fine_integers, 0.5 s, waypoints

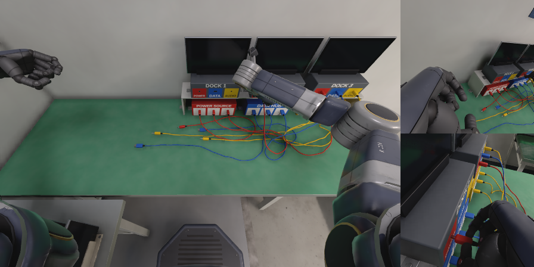R 633 -255 945, 48 -2 -88, -5 -100 0, 1, tips 18 35 106, 18 58 108, 7 45 62, -10 43 56, -22 42 51. L 479 386 1140, -16 -82 -56, -98 19 0, 12, tips 18 -28 107, 17 -66 108, 6 -43 74, -10 -40 66, -21 -39 59. Base. Head 0 54. Camera 106 1 1408, 59 0 -81, 0 -100 0
63317,-25505,94477,30318,-787,7723,146,1756,3525,10584,1840,5804,10795,662,4536,6247,-993,4337,5558,-2174,4163,5075,47869,38570,113954,14478,-17480,7674,1170,1772,-2793,10681,1737,-6579,10777,632,-4348,7404,-1024,-3972,6579,-2147,-3910,5942,0,0,0,15,9418

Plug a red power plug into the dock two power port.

64235,-25393,94573,30321,-781,7730,0,2056,5725,9235,2357,3637,9250,664,4497,6267,-985,4329,5542,-2134,4162,5074,47873,38578,113947,14485,-17484,7664,1168,1769,-2797,10732,1785,-6613,10779,629,-4358,7426,-1035,-3979,6597,-2098,-3956,5851,-2,0,1,-12,9398
